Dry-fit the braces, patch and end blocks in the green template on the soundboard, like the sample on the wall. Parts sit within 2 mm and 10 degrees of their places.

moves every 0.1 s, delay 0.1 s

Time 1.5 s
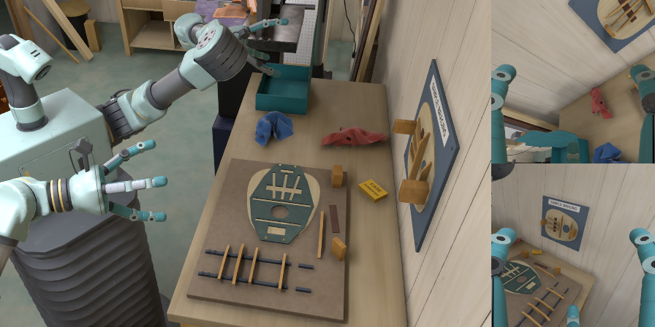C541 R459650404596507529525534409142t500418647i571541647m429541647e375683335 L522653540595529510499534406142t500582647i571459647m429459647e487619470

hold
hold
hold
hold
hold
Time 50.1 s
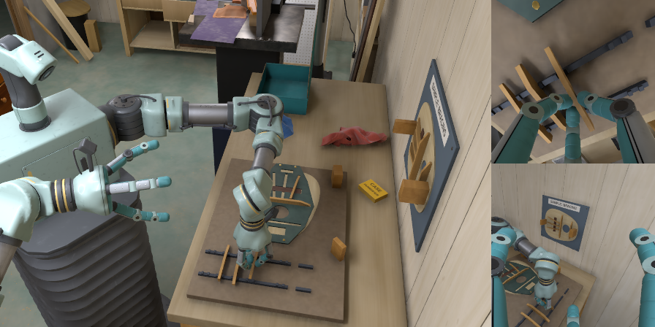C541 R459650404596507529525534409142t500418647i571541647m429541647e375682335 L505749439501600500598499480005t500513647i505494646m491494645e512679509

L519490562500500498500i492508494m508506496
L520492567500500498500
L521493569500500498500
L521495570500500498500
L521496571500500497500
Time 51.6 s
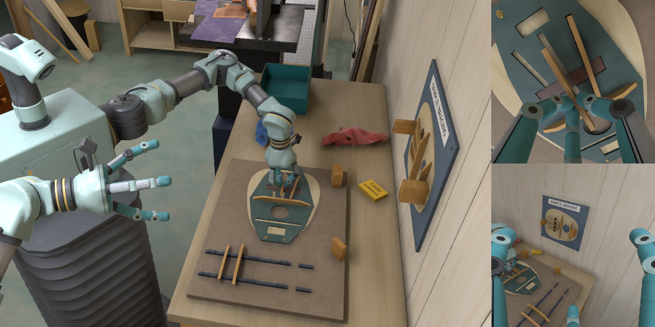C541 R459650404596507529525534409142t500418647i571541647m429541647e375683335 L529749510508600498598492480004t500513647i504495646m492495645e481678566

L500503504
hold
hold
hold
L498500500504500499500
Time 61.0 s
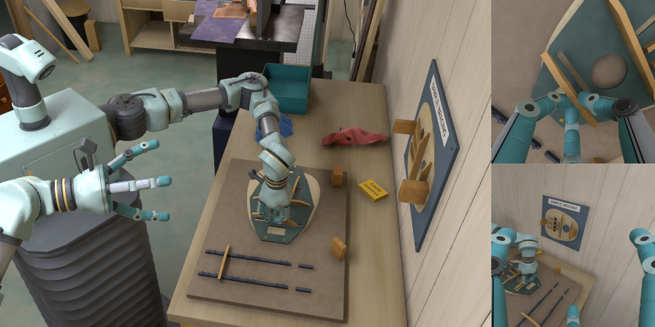C541 R459650404596507529525534409142t500418647i571541647m429541647e375682335 L522750474502600508522492597004t500515646i508495645m495496646e503682537

hold
L500503502
hold
hold
hold
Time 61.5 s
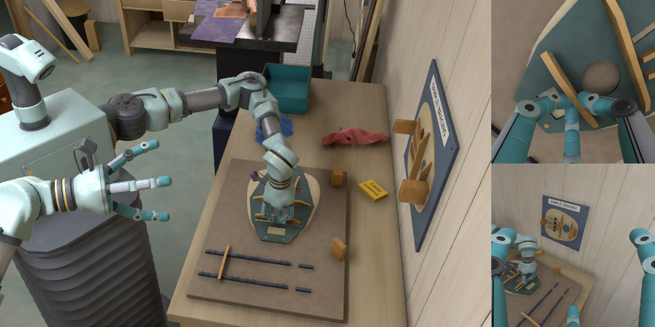C541 R459650404596507529525534409142t500418647i571541647m429541647e375682335 L523752475502600508519492598004t500515647i507495645m495495646e503682538

L498500499500501496500
L498502498499502492500
L498503499
Lt500490495m506508495
L498501500
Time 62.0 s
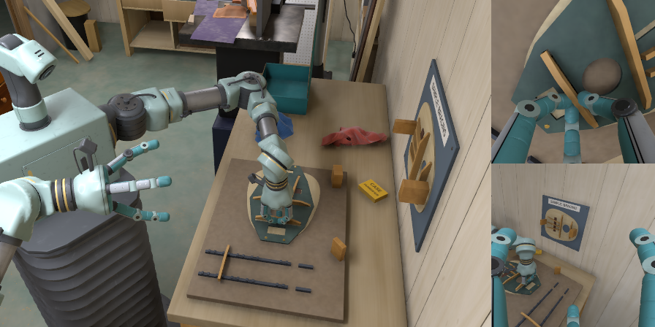C541 R459650404596507529525534409142t500418647i571541647m429541647e375682335 L524753475509599507521492598004t500515647i507495645m495495646e502682538

L498501500
L498502500
L499502500
L499502500
L499501500
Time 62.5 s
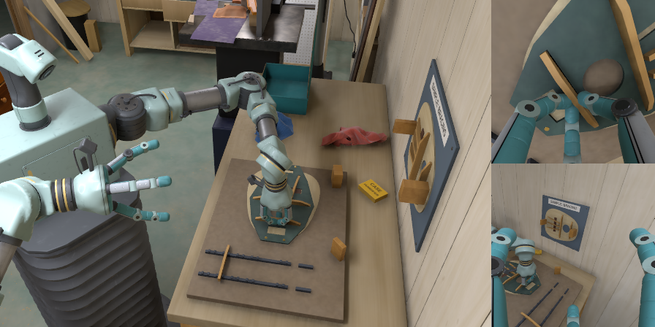C541 R459650404596507529525534409142t500418647i571541647m429541647e375682335 L524754475509599507521492597004t500514647i507495645m495495646e502683538

hold
hold
Li492506495m505508496
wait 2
L498499500t500495498i496503498m503504498
Lt500499500i501500500m501500500
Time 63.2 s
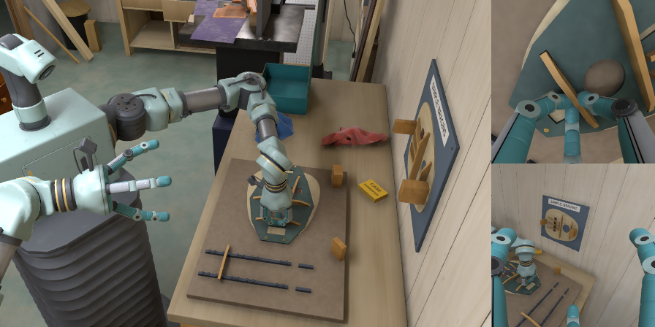C541 R459650404596507529525534409142t500418647i571541647m429541647e375682335 L524755475509599507521492598004t500515647i507495645m495495646e502683538

Lt500501500i501499500m499499500
L499498500t500502500i503499500m497498500
L499494500t500504500i503498500m496498500
L498488499t500508499i507496500m488494500
L492483494500504500500t500511499i511494501m485493500
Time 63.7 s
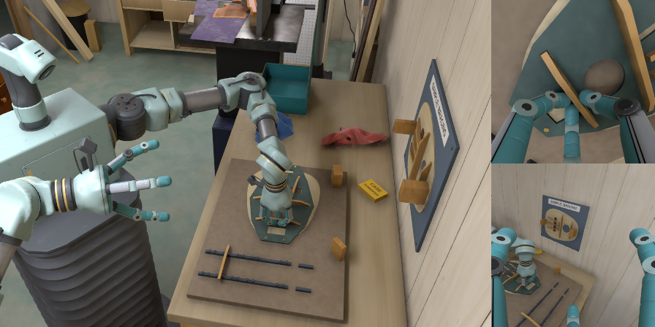C541 R459650404596507529525534409142t500418647i571541647m429541647e375682335 L523753474509599507521492598018t500522647i513492645m488492646e502683538

L486482487501508500500t500506499i510495501
L479484481501516501500t500502500i508496501
L475486476501522502500
L472489473501529503500
L470491472501533504500i501500500
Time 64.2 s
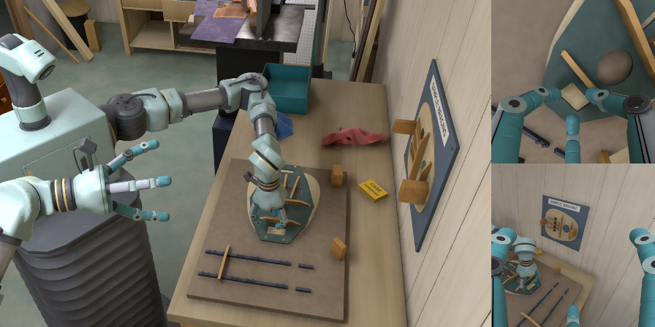C541 R459650404596507529525534409142t500418647i571541647m429541647e375682335 L516748467508599506541491591035t500526646i522487646m478487646e505682534

L469493471501536504500e511498474
L468495471501538504500e511498471
L468495471501538504500e511498469
L469496471501539504500e511497470
L469497471500538504500
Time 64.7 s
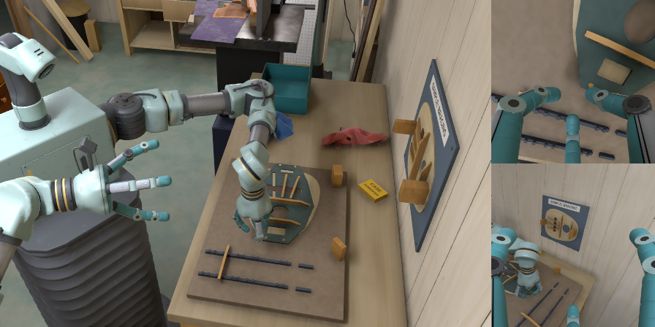C541 R459650404596507529525534409142t500418647i571541647m429541647e375682335 L503746455505600504584494554036t500526646i522487646m478487646e509681523

L469497471500539503500
L469498471499538503500
L469499471499537503500
L470500472499534503500
L471500473499531502500
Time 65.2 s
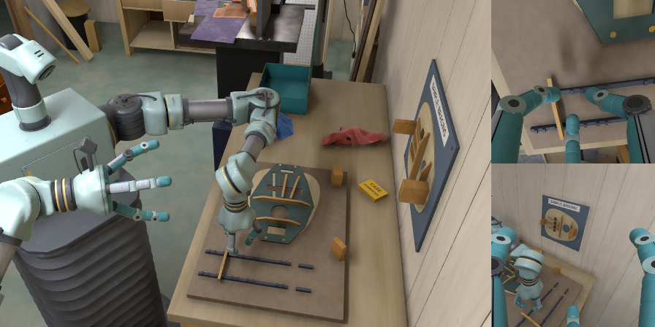C541 R459650404596507529525534409142t500418647i571541647m429541647e375682335 L492746444502600501600498510036t500526646i522487646m478487646e512681510

L474501476499527502500
L476502478499522501500
L481504484499514501500
L486506489500508500500
L492505494
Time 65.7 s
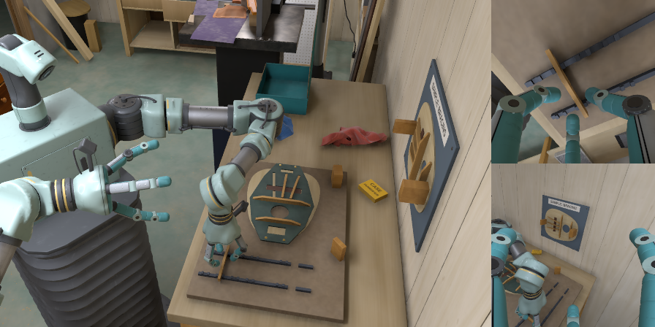C541 R459650404596507529525534409142t500418647i571541647m429541647e375682335 L483748436500600500598500481036t500526646i522487646m478487646e513682499

L496502497500501500500
hold
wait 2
L499499501
hold
hold
